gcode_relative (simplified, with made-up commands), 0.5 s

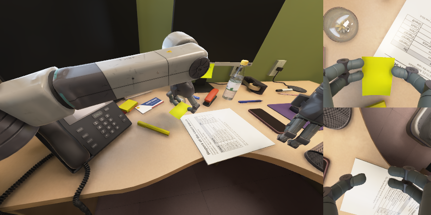R 540 -430 86, 1 0 -100, -57 82 0, 35, tips 0 -27 130, 12 25 130, -12 25 131. L 724 -153 74, 22 -27 -94, -79 -62 -1, 45, tips 0 32 130, 12 -29 131, -12 -30 131. Head -6 8. Camera 365 -12 341, 79 -11 -60, -9 -99 5

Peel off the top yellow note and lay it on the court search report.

T1 G91 G1 X0.0 Y0.0 Z0.0 A0.0 B0.0 C0.0 S35.3
T2 G91 G1 X-46.2 Y-109.2 Z-15.1 A-3.1 B-3.5 C-9.4 S30.3
